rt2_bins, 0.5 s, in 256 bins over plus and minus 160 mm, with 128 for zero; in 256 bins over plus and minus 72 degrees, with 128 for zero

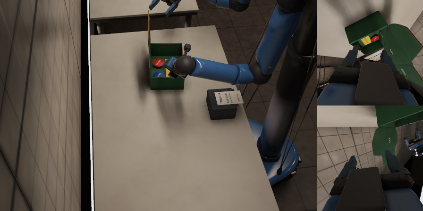R 531 -286 1079, 60 76 -26, -79 62 0, 88. L 477 116 1056, 19 -66 -73, 82 -30 49, 69. Base. Camera 544 1410 2299, 0 -66 -75, -100 1 0

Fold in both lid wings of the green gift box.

0 128 128 128 128 128 128 16 147 171 138 91 154 164 68 128 128 128
